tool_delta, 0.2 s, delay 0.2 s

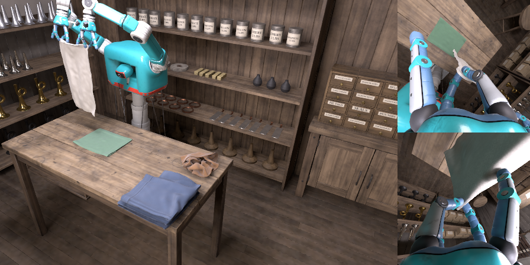R -798 408 1746, -19 95 -25, -56 -31 -77, 0, tips 0 -10 121, 76 0 122, 0 3 124, -75 0 122. L -594 405 1598, -17 95 -25, -55 -30 -78, 1, tips 0 3 125, 85 0 118, 0 -11 124, -75 0 121. Base. Camera 1774, 2 50 86, 100 -3 0

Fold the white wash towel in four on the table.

R500501500500500500500t500522484i500500500m500466466 L500501500500500500499t500470476i500500499m500539467r500500500 B500500501
